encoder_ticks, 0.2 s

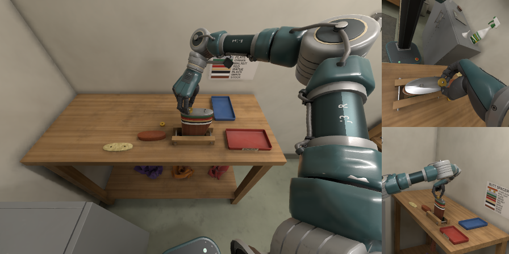R joints 115 38 -124 76 -30 84 76, 542 -139 998, 2 1 -100, -61 79 -1, 15, tips 9 32 123, 24 63 125, 6 60 124, -10 41 57, -21 41 52. Torso joints 645. Base. Head -18 48. Camera 140 -17 1364, 63 -21 -75, -30 -95 1
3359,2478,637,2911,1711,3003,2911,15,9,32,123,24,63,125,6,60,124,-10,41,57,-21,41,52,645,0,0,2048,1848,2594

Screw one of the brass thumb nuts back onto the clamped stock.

3391,2566,630,3021,1683,2830,3138,3,22,43,121,22,56,123,6,58,122,-10,42,56,-21,41,51,647,0,0,2047,1849,2594
